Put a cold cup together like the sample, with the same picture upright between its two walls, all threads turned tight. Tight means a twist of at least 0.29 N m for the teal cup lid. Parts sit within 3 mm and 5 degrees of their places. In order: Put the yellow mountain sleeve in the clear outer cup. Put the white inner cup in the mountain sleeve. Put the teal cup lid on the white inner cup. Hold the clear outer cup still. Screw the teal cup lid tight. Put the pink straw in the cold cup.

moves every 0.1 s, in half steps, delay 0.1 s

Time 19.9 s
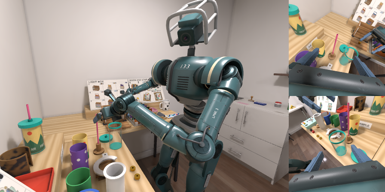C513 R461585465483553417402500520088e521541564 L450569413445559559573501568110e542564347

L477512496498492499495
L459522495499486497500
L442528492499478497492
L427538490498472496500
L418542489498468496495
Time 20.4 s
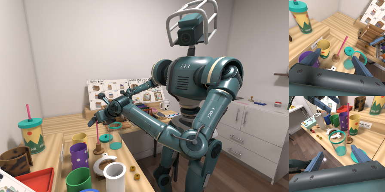C513 R461585465483553417402500520088e521541564 L442573411440560552565500576100e539564351

L424540490497470498500
L436534490497474498500
L454522492498482499500
L471514494498488499500
L488508497
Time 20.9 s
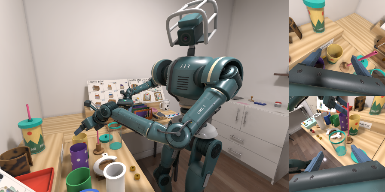C513 R461585465483553417402500520088e521541564 L424583409431563535546500589095e530563362

L496502500500498500500
hold
hold
L496508502500500500497
L490516506500500500496
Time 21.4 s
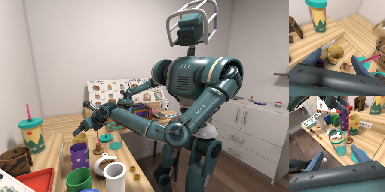C513 R461585465483553417402500520088e521541564 L422584408430564533543500590094e529562363

L480528511
L473536514500500500497
L473536514
L477530512500500500497
L481524509
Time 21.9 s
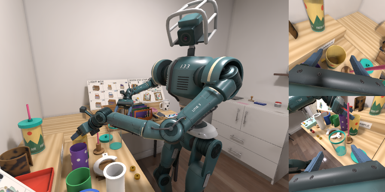C513 R461585465483553417402500520088e521541564 L416592412431564533543500590085e526562369

L485518505
L494510503
hold
hold
L500500500500500500497
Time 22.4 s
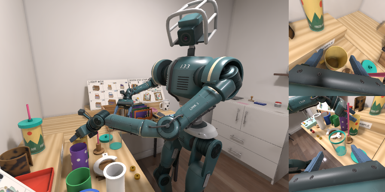C513 R461585465483553417402500520088e521541564 L414596413431564533543500590085e524560372

L500500500500500500496
L500500500500500500497
hold
L500500500500500500497
hold
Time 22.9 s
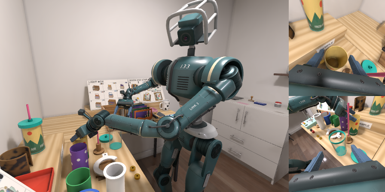C513 R461585465483553417402500520088e521541564 L414596413431564533543500590076e524560372

L500500500500500500497
hold
L500500500500500500497
hold
L500500500500500500497
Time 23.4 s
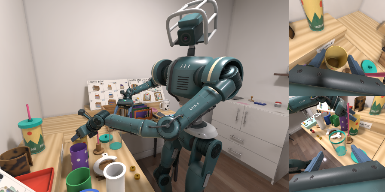C513 R461585465483553417402500520088e521541564 L414596413431564533543500590070e524560372

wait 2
L500488500
L499470502
L500444500
L500422500
L498404499
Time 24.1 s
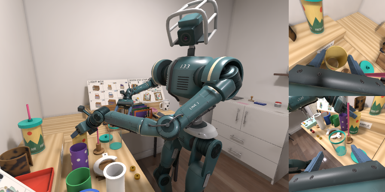C513 R461585465483553417402500520088e521541564 L414589413431564533543500590070e523559371

L501398498
L502396497
L506396490500502500500e485464486
L517408471500504500500
L534424450500508500500
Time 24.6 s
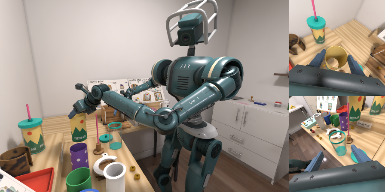C513 R461585465483553417402500520088e521541564 L414565412430564533543500590070e518550366

L549452432500512500500
L561480436500516500500
L571496481500516500500
L577500538500516500500
L571500576501514498500
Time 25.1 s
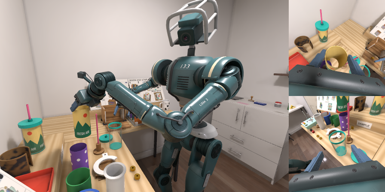C513 R461585465483553417402500520088e521541564 L428550399434564541553501585070e526550352

L559502593501510498500e501524522
L551504599500508500500e494524534
L548500600500508500500
L546500599500508500500
L546500596501508498500
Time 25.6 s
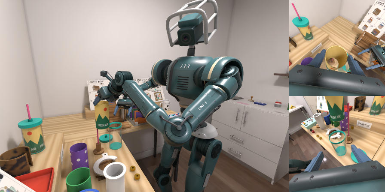C513 R461585465483553417402500520088e521541564 L443550420438564546560501580070e527555357

L540504586501506498500
L533512570500506500500
L520520542
L507522516
L502516501
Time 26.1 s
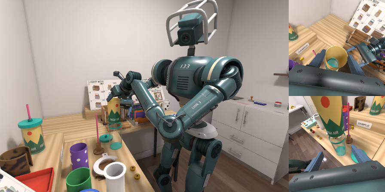C513 R461585465483553417402500520088e521541564 L453552443441564550565501576070e524558366

hold
hold
hold
L501506498
L501512498
L501516498
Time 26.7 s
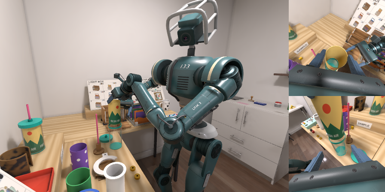C513 R461585465483553417402500520088e521541564 L454555443441564550565501576070e525559365

L500516500
L500518500
L500522500
L500526500
L498532499
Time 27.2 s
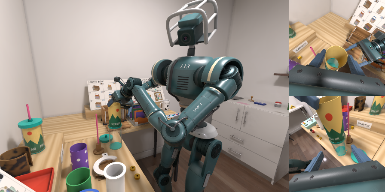C513 R461585465483553417402500520088e521541564 L454559443441564550565501576070e527562365

L498548499
L500564500
L500570500
L501572498
L501570498
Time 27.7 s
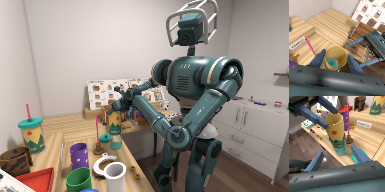C513 R461585465483553417402500520088e521541564 L454574443441564550565501576070e533567365

L500566500
L500548500
L500530500
L502516501
L502506501500500500518
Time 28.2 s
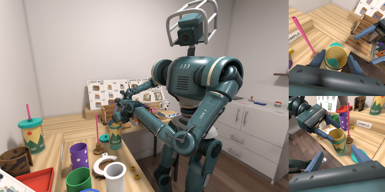C513 R461585465483553417402500520088e521541564 L454588443441564550565501576070e538572365

hold
hold
hold
hold
hold
L505490496
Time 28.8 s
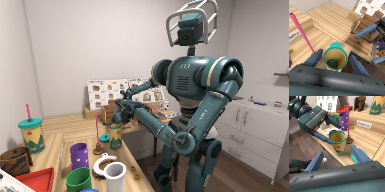C513 R461585465483553417402500520088e521541564 L454590443441564550565501576088e539572365

L512478488
L520466470500496500500
L528460452501492498503
L533470429501486498500
L534484411499480497503
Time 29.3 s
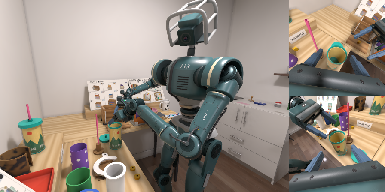C513 R461585465483553417402500520088e521541564 L457584438440564548563501577088e541572360

L533490401499478497500
L531492400498478499500
L531494400498476499500
L531492400501476498503
L532492398499478497500
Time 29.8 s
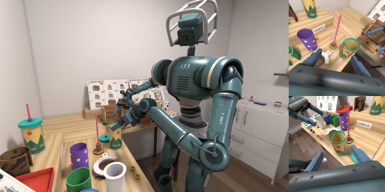C513 R461585465483553417402500520088e521541564 L466580413433565536548500588092e557571345

L534492399499478497500
L533492401498476499500
L533492401498476499503
L533492401499478497500
L534492399499476497500
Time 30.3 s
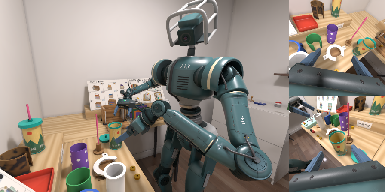C513 R461585465483553417402500520088e521541564 L475577386427566520527500596098e575566333

L532492398498476499500
L531494404498478499503
L517506415501480498500
L503520432501484498500
L491526460
